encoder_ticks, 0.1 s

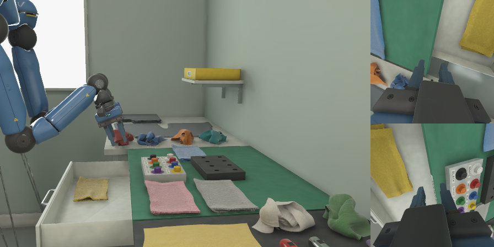R joints -22 6 124 -8 -112 -72, 471 -89 900, 33 0 -94, 94 0 33, 35. L joints -21 6 125 -7 -112 -73, 470 93 901, 33 0 -94, -94 0 -33, 35. Torso joints 628. Base. Camera 464 -1482 1181, 18 97 -15, 98 -18 1
1799,2116,3460,1960,776,1226,35,1808,2112,3466,1966,776,1222,35,628,0,0,2048

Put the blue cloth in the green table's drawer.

1796,2198,3384,1962,764,1229,35,1860,2176,3415,1982,761,1179,35,628,0,0,2048
